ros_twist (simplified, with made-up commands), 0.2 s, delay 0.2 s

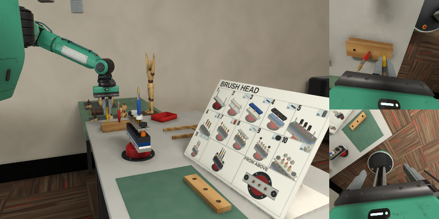R 396 -151 453, 0 0 -100, 0 -100 0, 110. L 264 573 87, 0 0 -100, -93 -38 0, 12. Base. Camera 574 -592 381, -4 97 -24, 100 4 -1

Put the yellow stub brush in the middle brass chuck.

right_twist: {linear: {x: 0.000, y: 0.000, z: 0.000}, angular: {x: 0.00, y: 0.00, z: 0.00}}
right_gripper: {position: 0.110}
left_twist: {linear: {x: 0.089, y: -0.144, z: 0.139}, angular: {x: -0.14, y: -0.06, z: 0.00}}
left_gripper: {position: 0.000}
cmd_vel: {linear: {x: 0.000, y: 0.000}, angular: {z: 0.00}}
